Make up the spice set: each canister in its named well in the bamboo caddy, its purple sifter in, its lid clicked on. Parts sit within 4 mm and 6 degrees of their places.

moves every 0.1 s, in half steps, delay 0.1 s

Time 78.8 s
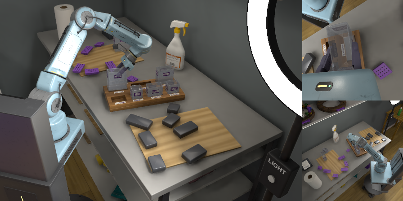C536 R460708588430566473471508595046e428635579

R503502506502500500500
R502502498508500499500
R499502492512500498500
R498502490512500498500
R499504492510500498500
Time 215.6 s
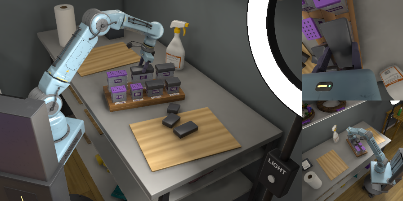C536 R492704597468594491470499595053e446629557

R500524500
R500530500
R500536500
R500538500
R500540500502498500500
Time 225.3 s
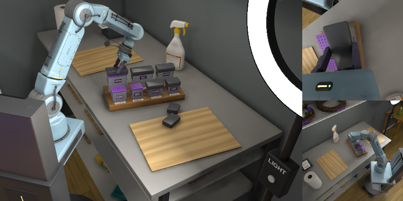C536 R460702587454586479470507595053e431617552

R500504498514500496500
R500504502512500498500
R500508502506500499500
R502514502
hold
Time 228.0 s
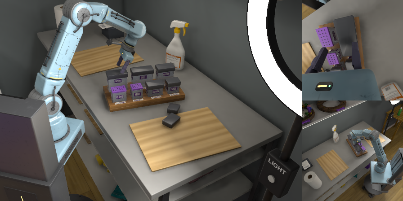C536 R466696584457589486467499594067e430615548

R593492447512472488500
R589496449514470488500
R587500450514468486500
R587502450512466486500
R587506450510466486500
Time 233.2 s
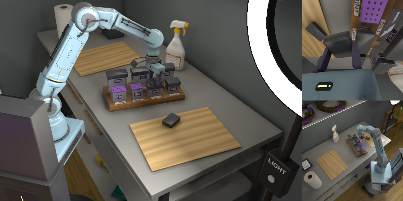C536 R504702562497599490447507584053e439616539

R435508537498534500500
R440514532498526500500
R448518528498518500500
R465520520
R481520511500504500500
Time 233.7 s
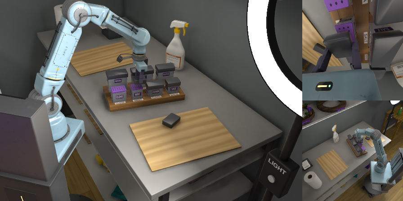C536 R488705571495599489469509595053e430613543

R493516505
R498508502
hold
hold
hold
R500506500
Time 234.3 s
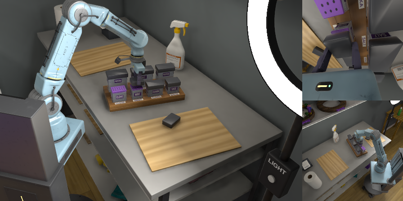C536 R487708572495599489470509595053e430614544

R500512500500500498500
R500514500
R498510498
R497506494
R497504492502500500500
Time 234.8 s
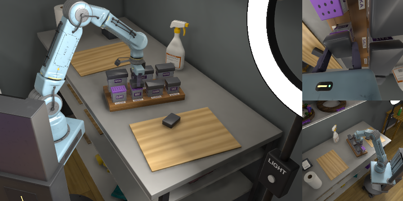C536 R486711572495599489470509595053e430614545

R497502492510500496500
R497502496515500494500
R500502498515500494500
R502506502511500494500
R503510504
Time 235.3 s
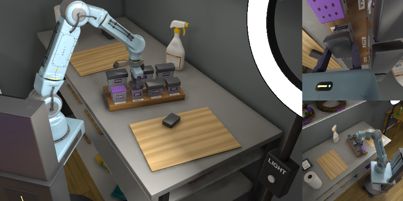C536 R486712570500600499470501595053e429612541

R500512502502500500500
hold
R500504500
hold
R500500500
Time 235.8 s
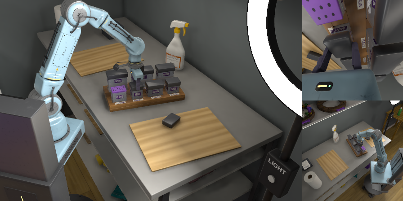C536 R486714571500600501470499595053e430612541

R500500500
R500510500
R500520500
R500522500
R500524500
R500530500
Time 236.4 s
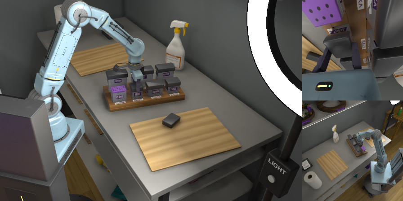C536 R486715571501600501470500595053e430613541

R500532500
R500532500
hold
hold
R500516500502500502513
R500502502500500500500
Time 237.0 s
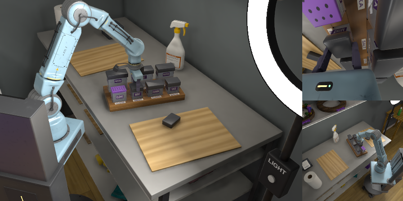C536 R486715571502600499470501595053e430613542

R499496504
R495486507
R497478507
R502468502
R512458486500498500500
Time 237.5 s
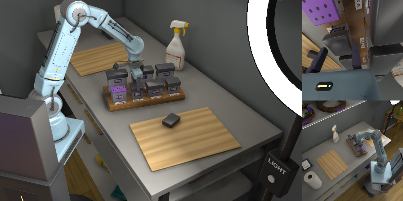C536 R486712572502600499470501595067e429612542

R526452470498496502500
R545462448495488505500
R560478430491478509500
R567492423490472512500
R567496423488470514500
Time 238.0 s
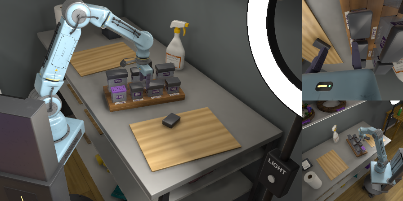C536 R497703559497600495459504591067e431612537

R566500421488470514500
R566506421488470514500
R565518423490470516500
R561530428491470518500
R554550435491470518500
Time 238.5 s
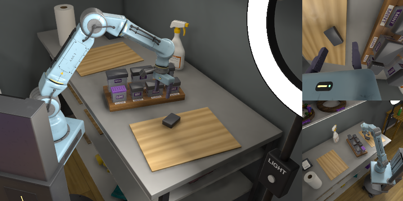C536 R515705538486597482434504575067e448620534

R544564446492472515500
R529568465496480511500
R515562481497488507500e538534494
R505548491
R503532495498498500500
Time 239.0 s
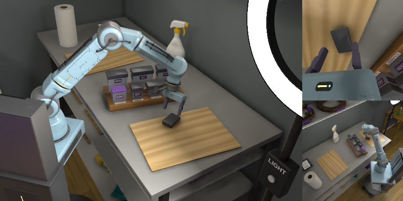C536 R524721528479594473420500561067e464633532

R500518500
R500508502500500500500
hold
R500500500
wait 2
R500510500
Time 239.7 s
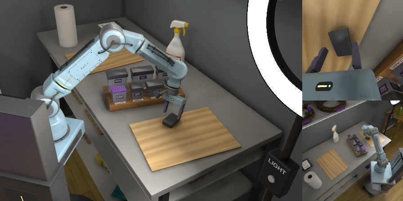C536 R524725527479594473420500560067e466635532

R500522500
R500532500
R500532500
R504522497
R507510495500500500460
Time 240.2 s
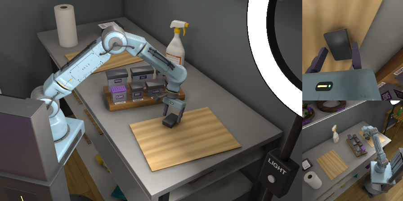C536 R524731527479594473420500560067e468638533

R505504493500500500460
R503502495500500500460
R502500498500500500460
R502500500500500500490
R500500500500500500490
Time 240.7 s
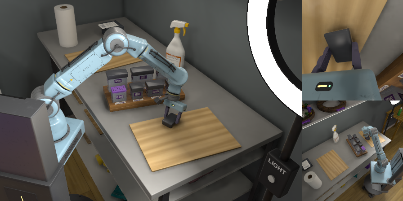C536 R525732526479594473420500560054e469639532

R500500500500500500490
hold
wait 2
R500484500
R498466500
R494446503500502500500
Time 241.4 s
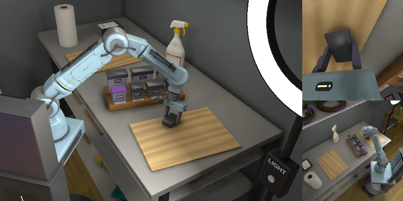C536 R525731526479594473420500560053e469638532

R491430507500506500500
R476418516498512500500
R460414527498518500500
R441424538496524501500
R430442543496526501500
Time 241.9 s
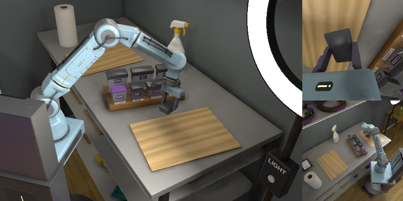C536 R520711530477594474426500567053e459629533

R421460553496526501500
R414474556496526501500
R412486556494526501500
R410494557494526501500
R410500559494526501500
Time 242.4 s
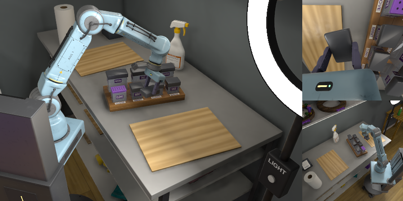C536 R498701543471593477445504583053e442617537

R410504559496526503500
R410506559496524503500
R414510556494522501500
R427514548496516501500
R443518537498508500500
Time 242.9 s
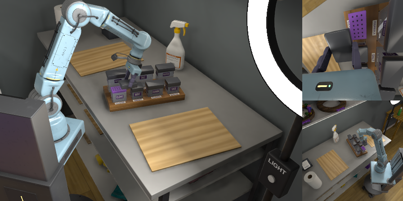C536 R473702559466592480466508594053e429612540

R465518524500504502500
R480518513
R493514505500500500500
R498508502
hold
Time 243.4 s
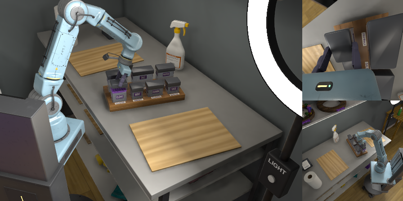C536 R464707565464591481470508595053e427612542

R500500500
hold
hold
R500506500
R500512500
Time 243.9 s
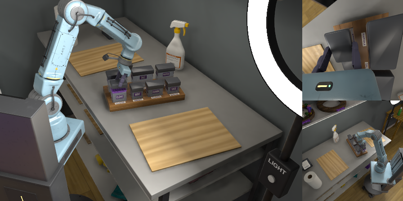C536 R464707565464591480470508595053e427612542

R500514500
R500512498
R497506494
R497502492502500498500
R497502492508500497500
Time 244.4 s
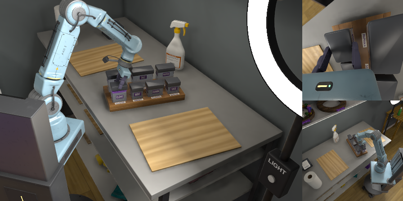C536 R464710564464591480470508595053e428612543

R499504496514500496500
R500504498514500496500
R500504502512500496500
R500510502
R500512502
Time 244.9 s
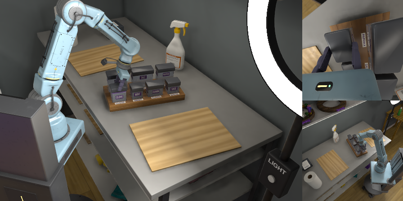C536 R463711564468594490470500595053e426610539

R500508502
hold
hold
R502510500
R502520500
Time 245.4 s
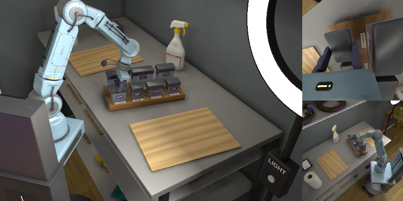C536 R463713564468594490470500595053e427611540

R500522500
R500520500502500500500
R500524500
R500528500
hold
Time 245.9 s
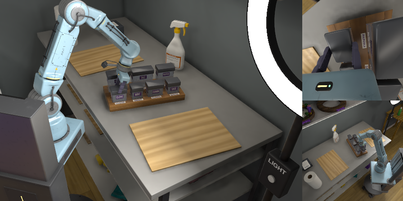C536 R464715564468594489470501595053e428612541

hold
R500514500502500500513
R498502502
R499498504502500500500
R497490507
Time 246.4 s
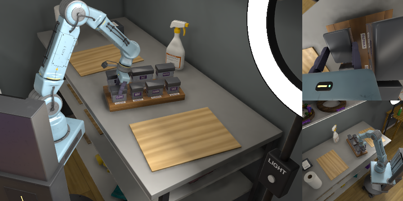C536 R464715564468594489470501595066e428612542

R499480506
R501470504500500500505
R500452500
R500436500
R502420500
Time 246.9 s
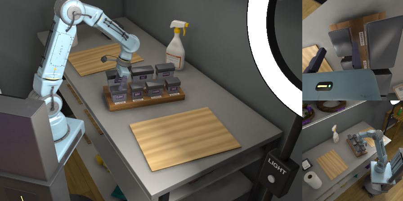C536 R463706565468594489470501596072e424610539

R504414501
R509424503
R513442504
R519470505502500500500
R521494507
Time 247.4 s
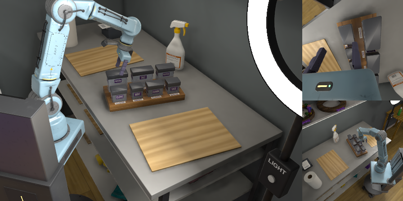C536 R466687566468594490470500595072e418606533

R515504506
R507504503
hold
hold
hold
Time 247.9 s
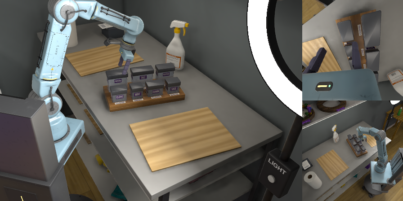C536 R468687567468594490470500595072e420607534

hold
hold
hold
hold
hold
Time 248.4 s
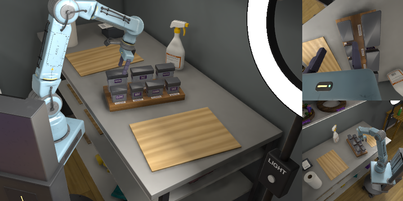C536 R468687567468594490470500595072e420607534

hold
hold
hold
hold
hold
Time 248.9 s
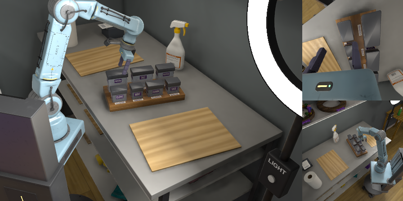C536 R468687567468594490470500595072e420607534

done
